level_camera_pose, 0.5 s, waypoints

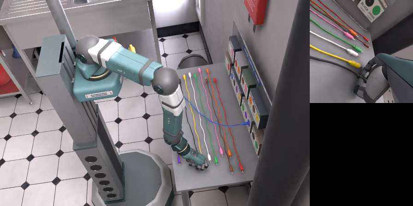R 29 1364 715, -5 99 -12, 92 0 -38, 1, tips 18 35 105, 19 58 106, 7 44 68. Camera 1359, -10 76 64, 99 13 0
R507841429495599488592500462001t500500500i500500500m500500500

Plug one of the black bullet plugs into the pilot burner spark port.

R508833430494599486594501467000t500506498i501493498m500501495
